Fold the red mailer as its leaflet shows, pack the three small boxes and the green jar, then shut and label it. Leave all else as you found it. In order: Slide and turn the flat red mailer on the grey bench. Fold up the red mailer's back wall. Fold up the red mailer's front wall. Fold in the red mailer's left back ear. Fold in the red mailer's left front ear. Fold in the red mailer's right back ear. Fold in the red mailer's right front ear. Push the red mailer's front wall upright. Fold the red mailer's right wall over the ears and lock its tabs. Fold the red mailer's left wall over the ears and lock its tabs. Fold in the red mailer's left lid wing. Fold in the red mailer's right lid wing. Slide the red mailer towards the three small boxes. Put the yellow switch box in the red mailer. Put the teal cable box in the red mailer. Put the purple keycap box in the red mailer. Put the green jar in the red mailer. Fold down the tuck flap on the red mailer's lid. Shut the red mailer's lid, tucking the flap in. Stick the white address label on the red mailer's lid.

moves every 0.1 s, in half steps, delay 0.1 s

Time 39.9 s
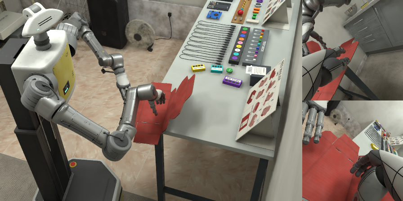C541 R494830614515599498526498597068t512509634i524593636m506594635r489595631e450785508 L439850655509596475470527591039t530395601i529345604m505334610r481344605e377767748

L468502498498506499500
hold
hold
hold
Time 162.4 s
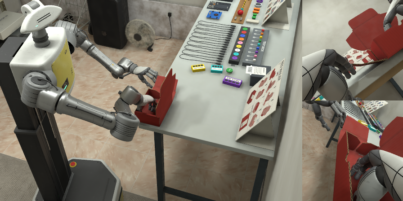C541 R479845622501600500574499567049t513518634i526583635m506584635r489585631e460767519 L491847685559565451451576542054t513485634i525414635m507415635r489412631e378787737

Ri499500500 L522476498501538503500
R495512496500500500500t500501501 L522478500501536503500m500497500
Rm500501501 L518480499501532503500
L514480497501530503500
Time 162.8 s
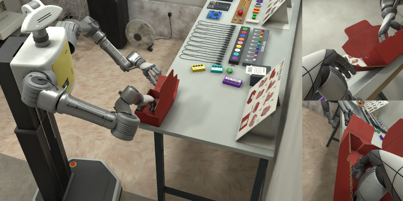C541 R479845621500600500574500568049t513519634i525584635m506584635r489585631e461766519 L494842684544566439462575554055t513485634i525414635m507413635r489412631e397776742

L510482496502528501500
L511484494502526501500
Rt500499500 L512484492501526503500
L515484491501528503500
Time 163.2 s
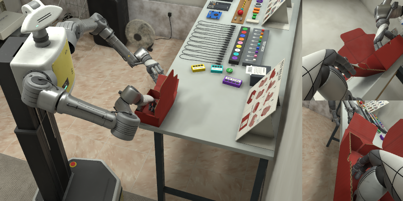C541 R479845621500600500574500568048t513519634i525583635m506585635r489585631e461766519 L497839683530567432474575561055t513485634i525414636m506412635r489412631e409773741

Rm500500501 L517482490504530502500m500500501
Rt500499500 L520480489504534500500m500501500
Rt500499500m500499500 L519480486506536502500
Rt500498500 L519482486506536502500i500498500
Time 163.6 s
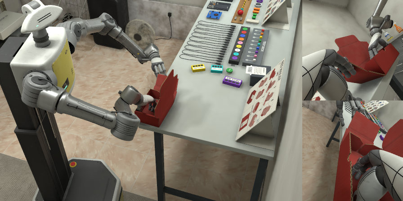C541 R479845621501600500574500568049t513519634i525583635m506584635r489585631e461767519 L500836681514569429488573567055t513485634i525414636m506413635r489412631e423772736

L517482485506534500500m500501500
L513484484506532500500
Rm501499501 L511486485504528500500
Rt500498501i500501501 L509486484504526502500
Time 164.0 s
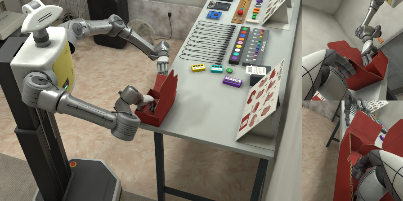C541 R479845621501600500574499568049t513518634i525583635m506584635r489585631e461767519 L502833678497571430504570571055t513485634i525413635m506414635r489412631e436772729

L509488484504528502500
L509488484504528500500i500501500m500499500
L508488481503524499500
L503488477503518499500m500498500
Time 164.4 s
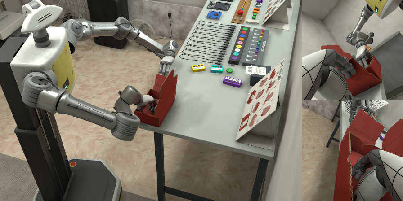C541 R479845621501600500574499568048t513519634i525583636m507584636r489585631e461767519 L504831674482573434520569570055t513485634i525413636m506414635r489412631e446772721

Ri501502500 L494484467504510500500
L485480457507504499500
R495512496t500497500 L476482447508500497500
L475486440505498498500e489476521
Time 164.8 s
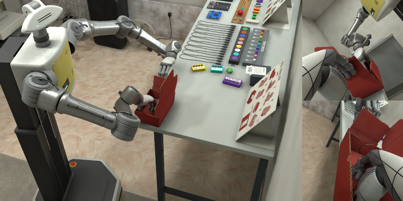C541 R479845621501600500574499568049t513519634i525584636m507583636r489585631e461767519 L501827665481576438523564573055t513485634i525414636m506413635r489412631e446768724

Ri500502499 L476496438
L476506443
Ri500501500m500501500 L484506465i500498500
Ri500499501 Lm500501500
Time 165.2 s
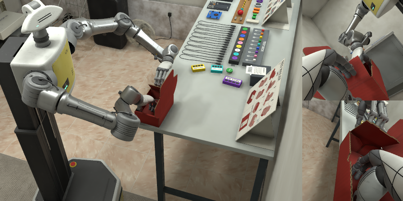C541 R479845622501600500574499568050t513518634i525585635m507583635r489585631e461767519 L497828656481577438522564573053t513485634i525418635m506413635r489412631e444766726

Li500494500
Li500494500
Ri499498500 L499502493503502499500i501493501
Rm499501500 L508510481512508496500
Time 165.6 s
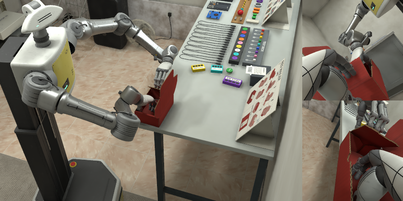C541 R479845622501600500574499568050t513518634i525585636m507584635r489585631e461767519 L497828655481577439523564573054t513485634i525416635m506413635r489412631e444766726

R492512493503500499500 L514516471521514491500i501493501
R494512489 L508522471523510490500
R494510489503500499500 L497522475523502492500i499500500
Rt499495501m501499500 L494514489513500495500i499503500m500499501
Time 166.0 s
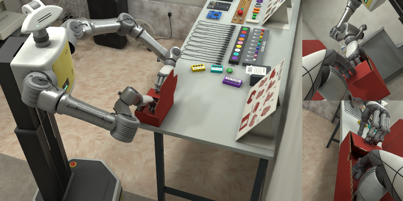C541 R478845621501600502573498568046t514521633i524583636m506585635r489585631e460767517 L499833650482586453531550581057t513485634i525409636m507414635r489412631e449764722

Rt499493502 L496506498505500498500i499504500
L498502499
Rt498491501
hold
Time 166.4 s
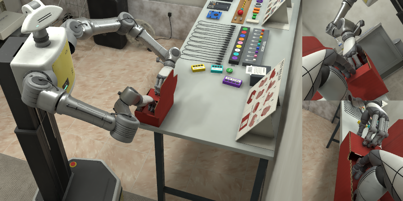C541 R478845621501600502573498568046t514521634i524583636m507584635r489585631e460767517 L499834650483587455532549582056t513485634i524412636m507412635r489412631e450764722

Rt498490500 Lm500501500
Rt498489500 L499502497508500497500
L499504497513500495500m500502500
Rt498489501 L499506497518500492500
Rt498488501 L500510500523500492500i500501499
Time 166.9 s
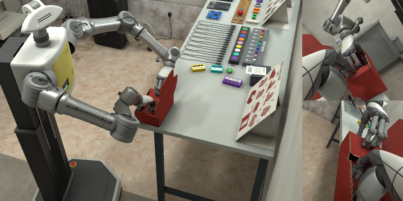C541 R478845621501600502574498568046t514521634i524583636m507584635r489585631e460767517 L499835651486591462533540585056t513485634i524413636m507412635r489412631e450761723

L499516502528500490500m499502500
Rt498487501 L499522502533500488500i501501499
L498524499536500487500
Rt498486500 L499520497536500487500i501501500
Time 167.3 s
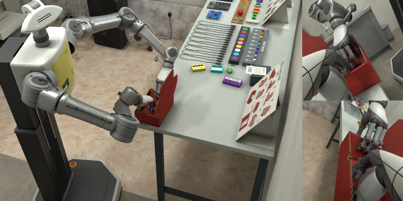C541 R478845621501600502574498568046t514521634i524583636m507584635r489585631e460767517 L499840652496599488536513592056t513485634i525413635m506412635r489412631e452755723

Rt498485500 L499516497528500490500m500503500
L500514500518500492500i500501501
L501510503510500496500i499502501r500502501
Rt498487500 L500508504505500498500
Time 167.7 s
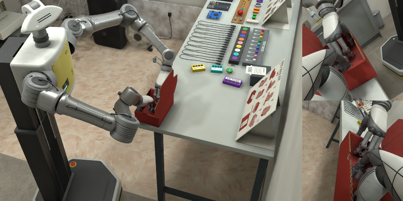C541 R478845620501600502574498568051t513516634i524583636m507584635r489585631e460768517 L499842652500600499537501593057t513485634i525412636m506411635r489411631e455751722

Rt498488500 Lm500505500
Rt498490500 Li499504500
L500506504m501506500r499503500
Rt499494501 Lt500499500i499500500m500503500r500500499
Rt499495501 Lt503484500i500499500m500499500r500499500
Rt499496501 Lt504475500
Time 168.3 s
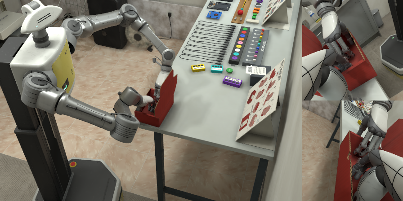C541 R478845621501600501573499568054t512513635i524583636m507584635r489585631e460767518 L499842652501600499537501593052t514477634i525410636m506409635r489409631e455751722

Rt500497500 Lt507463491
Rt500498500 Lt508461484i500508500m500508500r500509500
Rt500499500 Lt508463480i500515500m500512501r500514500
Rt500501500 Lt507469478
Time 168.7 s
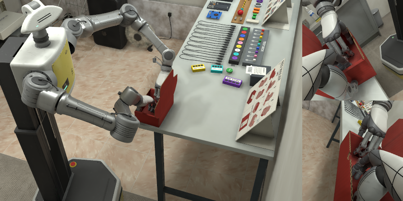C541 R478845620500600501573499568054t512513634i524583636m507584635r489585631e460767518 L500842652501600499537501593021t519448628i525412636m507410636r489411632e455751722

Rt500501500 Lt508468474m500511500
Rt500502500 Lt508468473
R497510497503502497500t500503500 Lm500511499r500512499
Rt501504500
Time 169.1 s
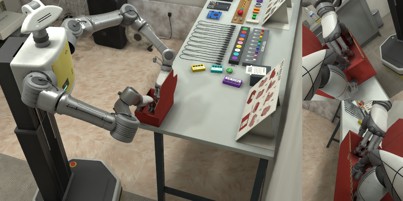C541 R478845620501600501574499568054t512513634i524583636m507584635r489585631e460767517 L500842652501600498537501593020t520447627i526411636m507410636r489411632e455751722

Rt501505500
Rt501505500
Rt501506500
Rt501507500 L498504499501498503500
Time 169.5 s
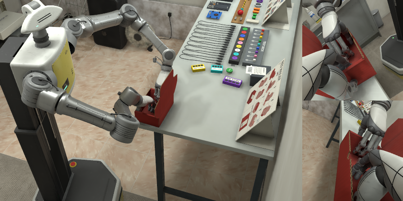C541 R478845620501600501574499567053t513514634i524583636m507584635r489585631e460767517 L500842652500600498537502593019t520446627i526411636m507410636r489411632e455751722

L497504501493498506500
Rt501508500 L498504504489498506500
Rt501509500 L499502502487498505500
Rt502510500 L499500502486498507500
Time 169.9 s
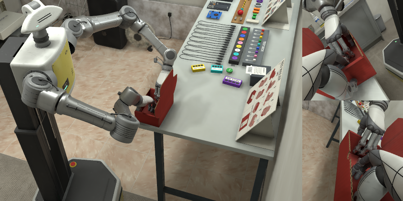C541 R478845620501600501574499567053t513514634i524583636m507584635r489585631e460767517 L500843653497599488537512592017t520444625i526412637m507411637r489411632e453755722

L500498500486498507500
Rt502511500i501501500 L501498498490498504500
Rt502512500
Rt502512500
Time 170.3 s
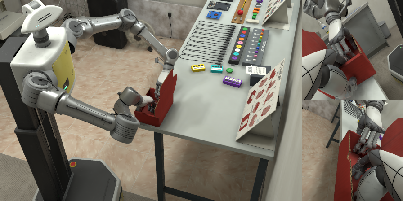C541 R478844620501600502574498567052t513515635i525584636m507584635r489585631e460767517 L500843653493598480536521591012t521442624i526414637m507413637r489412633e452758722

Rt502513499m499500500
hold
Rt502513499 Lt506474478
Rt502514498
